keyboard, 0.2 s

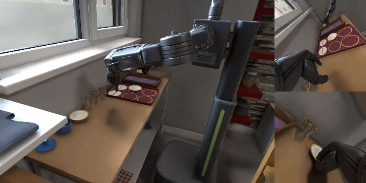R 89 498 1473, -27 94 21, -74 -35 57, 8, tips 13 29 104, 18 49 105, 4 51 105, -10 51 102, -23 47 92. L -92 363 801, 0 100 0, 18 0 -98, 21, tips 13 -16 105, 13 -63 106, 5 -37 63, -8 -34 55, -18 -33 50. Base. Camera 514, 2 43 90, 100 -5 0

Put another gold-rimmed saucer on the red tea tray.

R> d1 s1 x8
